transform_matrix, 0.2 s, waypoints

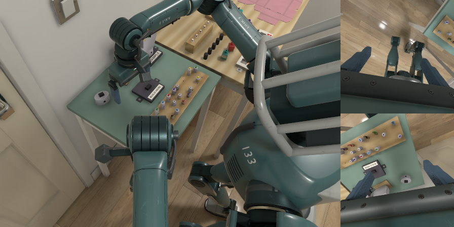R 461 -127 237, -1 0 -100, 46 89 0, 110. L 316 156 310, 0 0 -100, 0 -100 0, 110. Base. Camera 259 336 877, 9 -53 -84, -97 -25 5
right matrix: -0.887 0.463 -0.006 0.461 0.463 0.887 0.000 -0.127 0.005 -0.002 -1.000 0.237; gripper: 0.110
left matrix: 1.000 0.001 0.000 0.316 0.001 -1.000 -0.001 0.156 0.000 0.001 -1.000 0.310; gripper: 0.110
base: 0.000 0.000 0.000

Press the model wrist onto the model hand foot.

right matrix: -0.677 0.736 0.000 0.493 0.736 0.677 -0.004 -0.141 -0.004 -0.003 -1.000 0.212; gripper: 0.070
